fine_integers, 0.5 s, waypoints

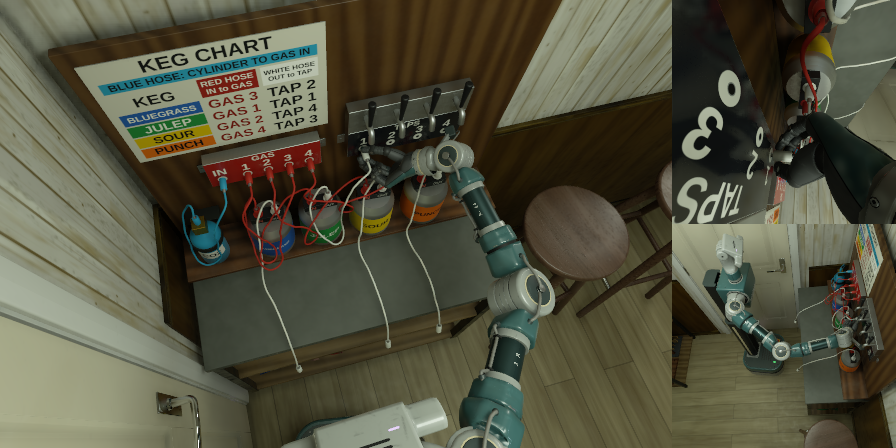R 742 -98 1118, 50 86 4, -18 15 -97, 13, tips 12 30 124, 22 59 125, 6 57 125, -10 43 56, -22 42 51. Base. Camera 129 39 2057, 42 -5 -91, -11 -99 0
74218,-9781,111824,-14270,5727,-2307,1287,1166,2992,12390,2241,5861,12512,559,5698,12503,-1011,4264,5590,-2208,4185,5099,0,0,0

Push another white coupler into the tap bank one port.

71350,-10383,112061,-14804,7060,-1502,2101,1442,2862,12390,2337,6378,12502,559,6447,12507,-1009,4141,6157,-2159,4018,5632,-1,1,-7
